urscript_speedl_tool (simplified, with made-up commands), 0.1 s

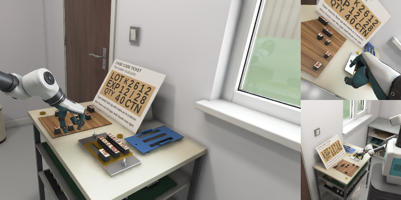R -254 389 700, 0 100 0, 75 0 66, 21, tips 15 22 125, 15 72 125, 7 44 74, -10 40 66, -21 39 60. Base. Camera 458, 4 33 94, 99 -11 0

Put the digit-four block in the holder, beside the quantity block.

speedl(in_tool([0.188, -0.044, 0.010, -0.01, -0.03, 0.10]), a=5)
rq_move(201)
set_thumb([0.000, 0.000, 0.000])
set_index([0.000, 0.000, 0.000])
set_middle([0.000, 0.000, 0.000])
set_ring([0.000, 0.000, 0.000])
set_little([0.000, 0.000, 0.000])
set_base([0.000, 0.000, 0.00])
